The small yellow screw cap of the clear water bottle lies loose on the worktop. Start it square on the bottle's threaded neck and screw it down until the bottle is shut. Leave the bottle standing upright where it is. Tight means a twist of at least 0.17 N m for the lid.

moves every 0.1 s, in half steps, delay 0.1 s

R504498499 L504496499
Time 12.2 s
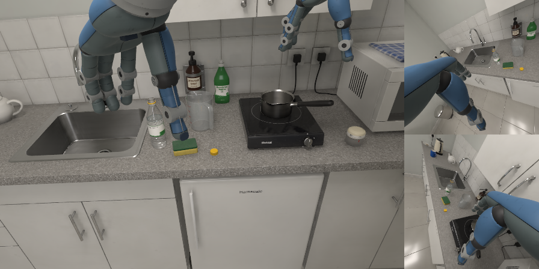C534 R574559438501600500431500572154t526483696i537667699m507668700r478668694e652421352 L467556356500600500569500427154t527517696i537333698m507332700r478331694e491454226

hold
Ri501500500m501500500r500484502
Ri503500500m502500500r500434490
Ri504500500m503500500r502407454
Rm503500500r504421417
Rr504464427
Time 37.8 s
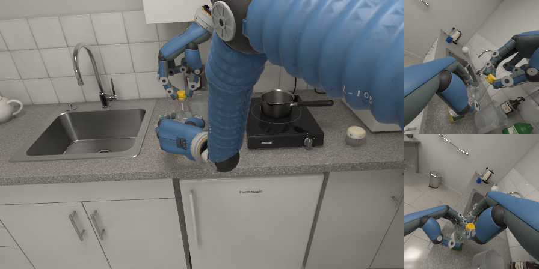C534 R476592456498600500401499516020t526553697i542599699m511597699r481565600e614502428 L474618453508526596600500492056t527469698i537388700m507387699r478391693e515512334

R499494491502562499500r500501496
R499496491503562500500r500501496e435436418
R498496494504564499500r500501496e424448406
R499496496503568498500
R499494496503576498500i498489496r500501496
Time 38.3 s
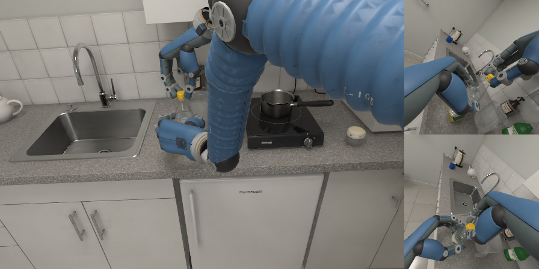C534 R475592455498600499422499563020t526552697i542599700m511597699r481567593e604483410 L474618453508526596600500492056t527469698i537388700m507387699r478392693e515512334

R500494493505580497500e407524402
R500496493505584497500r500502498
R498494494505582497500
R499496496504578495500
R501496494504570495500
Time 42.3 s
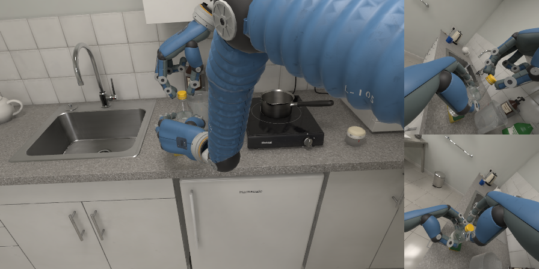C534 R476591456499600501400499492033t526546698i542604699m511604699r481565606e611509428 L474618453508526596600500492056t526469698i537388700m507387699r478391693e515512334

R507502493497466500500
R508502490498482501500
hold
R507498493
hold
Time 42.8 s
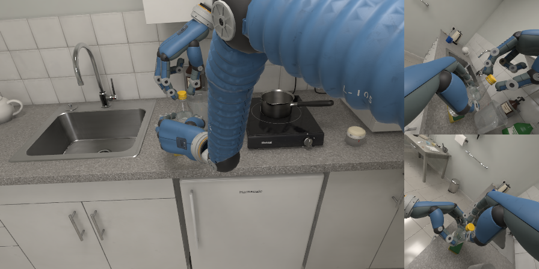C534 R476591456498600500403498476033t526546698i542604699m511605699r481565606e607516426 L474618453508526596600500492056t526469698i537388700m507387699r478391693e515512334

Rt500503500i500498500m500498500
R503498493500502500500t500505500i500496500m500496500
Rm500496500
R505496494500504500500t500504500i500496500m500496500
Rt500499500i500496500m500496500
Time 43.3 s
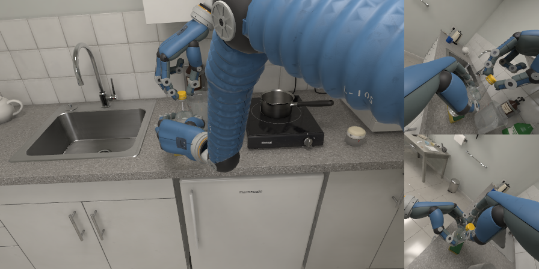C534 R476592456498600499403498478025t526550698i542601700m511600699r481565606e607516425 L474618453508526596600500492056t526469698i537388700m507387699r478391693e515512334

R507494495502504499500i500501500m500496500
Rt501504499i499499500m500500499
R504496495500504500500t502514496i499496498m500497498r500500497
R504496495501504502500t502519495i499492498m500495497r500500495
R504496495501516502500t501514496i499493498m500495498e493512497
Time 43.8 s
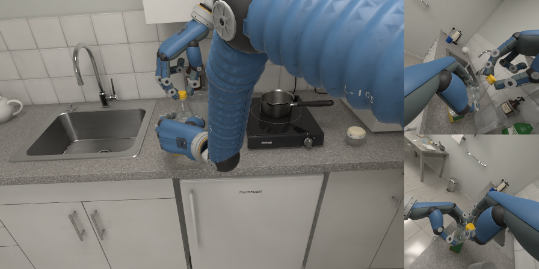C534 R476592456499600499402499480022t526552697i542600699m511599699r481565603e608515426 L474618453508526596600500492056t526469698i537388700m507387699r478391693e515512334

R503494493501530502500t501515496i499492498m500494498r500500495
R503494493500546500500t502516496m500493498r500500495
R501494494501556502500t503518495i498491497m500492497
R501494494503560500500t503521494i498490497m499491496r500501496
R500494493503560500500i498489497r500501496
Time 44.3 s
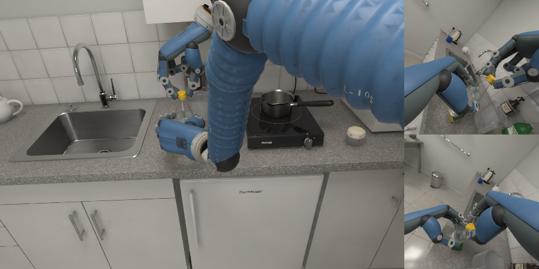C534 R476592456498600500402498521020t526553697i542599699m511598699r481566596e614501427 L474618453508526596600500492056t526469698i537388700m507387699r478391693e515512334

R500494493502560499500r500501496e458444444
R500496493502560499500r500501496
R500496493502562499500
R501496494503564498500r500502498
R500494493503572498500e415490403
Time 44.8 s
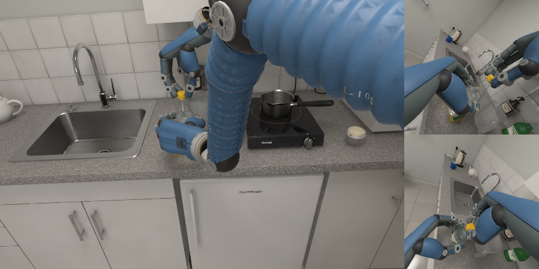C534 R476592456498600499421499561020t524553697i542598699m510598698r481567591e605484412 L474618453508526596600500492056t526469698i537388700m507387699r478391693e515512334

R500494493505578497500
R498494494505576497500t507521494r500501499
R499494496505570497500
R499496496505564497500
R502496496505558497500t511521494m500489496
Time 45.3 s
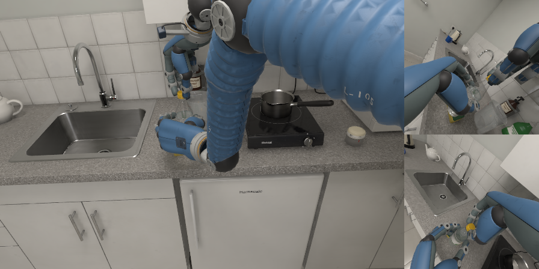C534 R475592456498600500467499594020t521553697i542597699m510599699r481569590e590484392 L474618453509526596600500491056t526469698i537388700m507387700r478391693e515512334

R504496495503548498500 L503496498
R507496495503540498500
R507496495503528498500t514521494 Lt503475496
hold
hold
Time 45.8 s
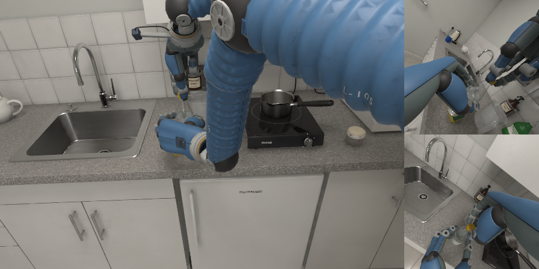C534 R475592455500600502494498600019t521553697i542596699m511600699r481569590e582493385 L474618453509526596600500491056t525469698i537388700m508386700r478391693e515511334

hold
R507496500500502500500
Rt511517496i498494498m499490496
Rt504507499i499498500m500496499
R506496498500500500500t500499500i500501500m500501500 L500494497
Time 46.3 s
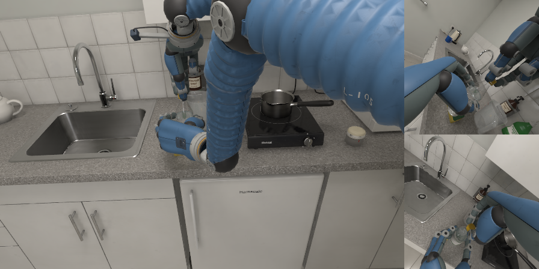C534 R475592455500600502494498600020t521552697i542596699m510601700r481569590e582494386 L474618453509526596600500491056t525469698i537388700m508387700r478391693e515512334

Rt500498500i500502500m500502500
R505496497t501497500i500503500m500503500 L502494496
Rt501497500i500504500m500504500 L503494498
R505494497500498500500t503491500i500510500m500507500r500497507
R505476497t505490500m500505500r500498508e495532513
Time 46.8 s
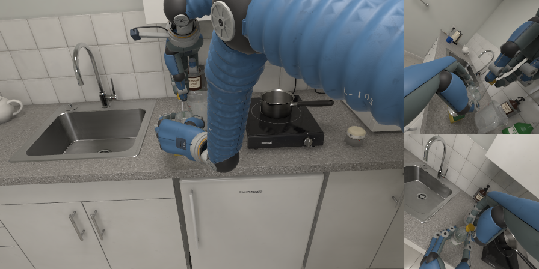C534 R475592455500600502493498600032t522546697i543603699m511606700r481568591e582494386 L474618453508526596600500492056t526469698i537388700m508387700r478391693e515512334

R508454497t504494500i499506500r500499510
R513430494r500499509
R522416489r500498507 L502494499
R542414476t501501501r500498505 L487494509t504475495
R562418463 L465494523
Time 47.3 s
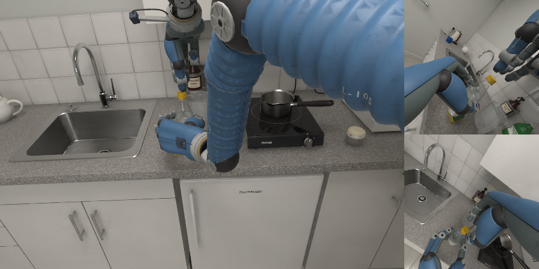C534 R478578454500600502493498600043t526540698i542609699m511609700r481565605e586482385 L473618454508526596600500492056t526469698i537388700m508387700r478391693e515512334

R567434460e542428497 L442494536
R556450468r500500501e531456503 L429494542
R533470481e510496510 L423494547
L420494549
L419494548
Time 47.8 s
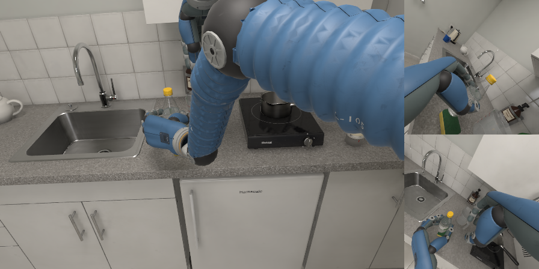C534 R488568448499600503492497600042t526541698i542609699m511609700r481564606e596466382 L458618465509525596600500490056t527469698i537388700m508387699r478391693e510522333

R502498499 L422496545
L435506536
R507494495500500500500 L453522523
L474540508
R506496498 L490550500
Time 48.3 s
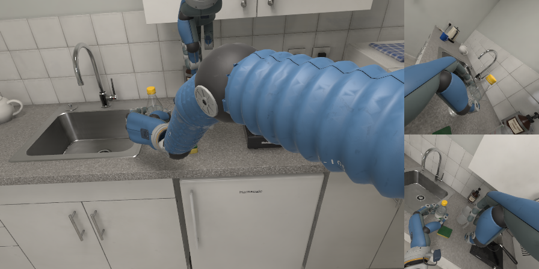C534 R488568448500600502493498600042t526541698i542609699m511609700r481564606e596466382 L444623474510526596599499490056t527469698i537388700m508387699r478391693e508539331

L501546494
L505534494
L504516495
hold
hold
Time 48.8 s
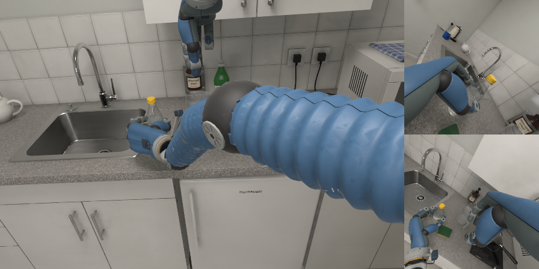C534 R488568448500600502493498600042t526541698i542609699m511609700r481564606e595466382 L443631473508526596600500492056t527469698i537388700m508387699r478391693e510548331

hold
hold
L505494497
hold
hold
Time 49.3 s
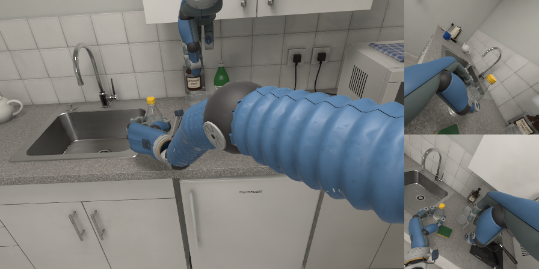C534 R488568448500600502493498600042t526541698i542609699m511609700r481564606e595466382 L443631473508526596600500492056t527469698i537388700m508387699r478391693e510548331

R503498498 L505496497
hold
Lt502475495
hold
hold
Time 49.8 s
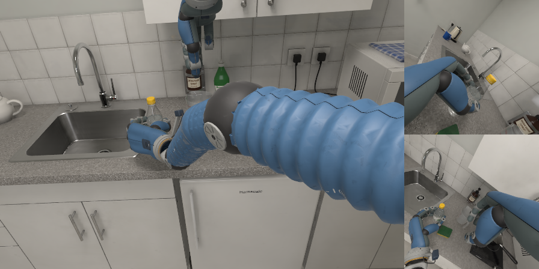C534 R488568448500600502493498600042t526541698i542609699m511609700r481564606e595466382 L443631473508526596600500492056t527469698i537388700m508387699r478391693e510548331

L503496498t501486498i500509498m500504499r500501500
Lt500499500i500501500m500501500r500501500
L505496497500498500500t500501500i500499500m500499500r500499500
Lt500502500i500497500m500497500r500497500
L506496498t500503500i500496500m500496500r500495500
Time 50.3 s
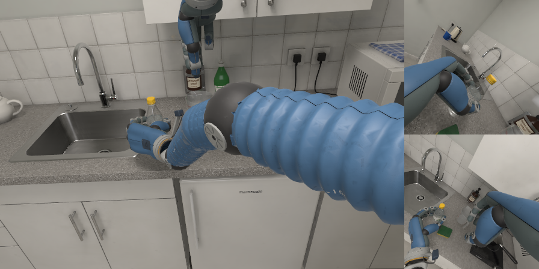C534 R488568448500600502493498600042t526541698i542609699m511609700r481564606e595466382 L443631473507526596600500493060t527472698i537386700m508385700r478390693e510548331

L504496499500498500500t500505500i500490500m500492500r500489500
Lt500513500i500484500m500485500r500483500
L505494494500498500500t499517500i500479500m500480500r500481501
L503492476t499511500r500482500
L499490454i500493499
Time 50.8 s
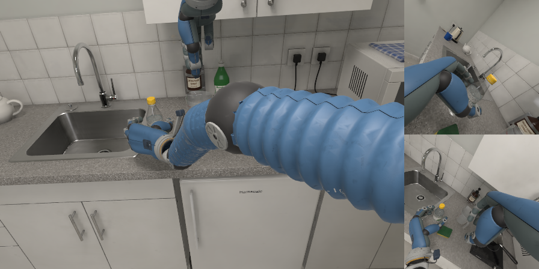C534 R488568448500600502493498600042t526541698i542609699m511609700r481564606e595466382 L443631473506526596600500494099t526489698i537363700m507364700r478367694e510547331

L495486427e476460490
L495484413e470452485
R503496498 L496482405e464448477
L498484406
L496486417
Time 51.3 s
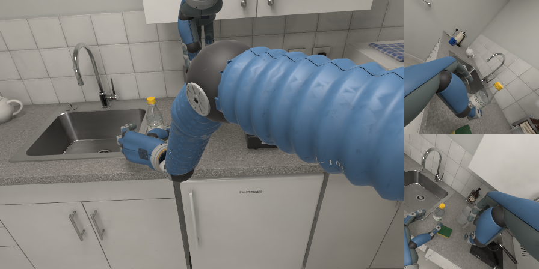C534 R488568448500600502493498600042t526541698i542609699m511609700r481564606e595466382 L441628451504526596600501496101t526489698i537362699m507362700r478362694e503530328

L498488438
L499492464
hold
hold
hold
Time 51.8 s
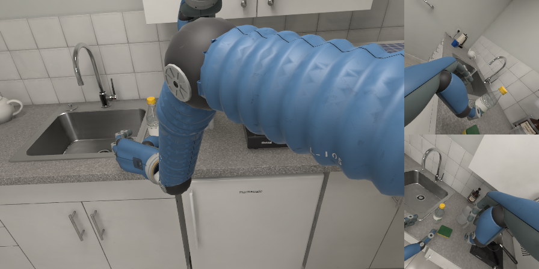C534 R488568448500600502493498600042t526541698i542609699m511609700r481564606e595466382 L441627445506526596600500494101t526489698i537362699m507362700r478362694e499525325

hold
hold
hold
L503494498
hold
hold
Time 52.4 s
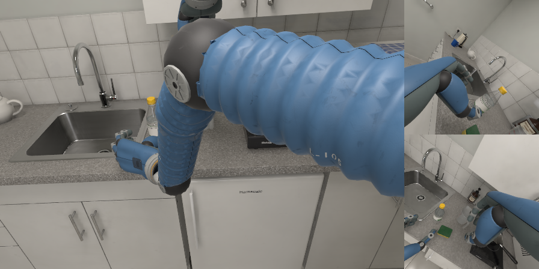C534 R488568448500600502493498600042t526541698i542609699m511609700r481564606e595466382 L441627445506526596600500494101t526489698i537362699m507362700r478362694e499525324

hold
hold
hold
hold
hold
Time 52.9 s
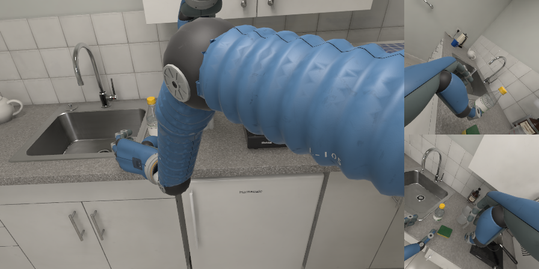C534 R488568448500600502493498600042t526541698i542609699m511609700r481564606e595466382 L441627445506526596600500494101t526489698i537362699m507362700r478362694e499525324

hold
hold
hold
hold
hold
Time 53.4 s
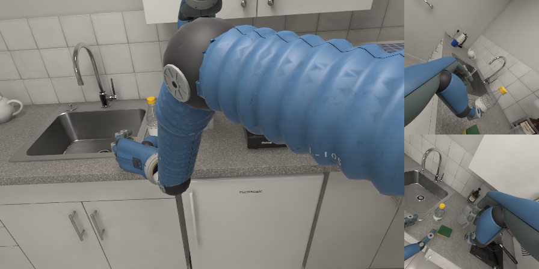C534 R488568448500600502493498600042t526541698i542609699m511609700r481564606e595466382 L441627445506526596600500494101t526489698i537362699m507362700r478362694e499525324

done
